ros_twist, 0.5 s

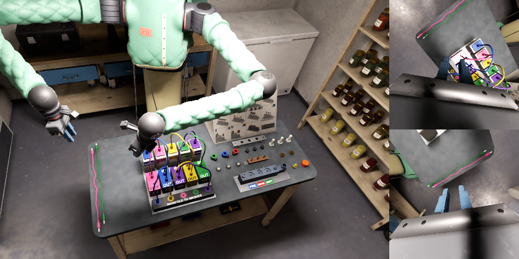R 764 -258 369, 0 18 -98, 100 5 1, 23. L 818 22 376, -15 -31 -94, -88 47 -1, 23. Base. Camera 1397 199 1210, -65 3 -76, -4 100 8

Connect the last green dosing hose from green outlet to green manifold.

right_twist: {linear: {x: -0.094, y: -0.052, z: -0.001}, angular: {x: -0.37, y: 0.04, z: -0.59}}
right_gripper: {position: 0.023}
left_twist: {linear: {x: 0.060, y: -0.047, z: -0.001}, angular: {x: 0.32, y: -0.22, z: -0.33}}
left_gripper: {position: 0.023}
cmd_vel: {linear: {x: 0.000, y: 0.000}, angular: {z: 0.000}}
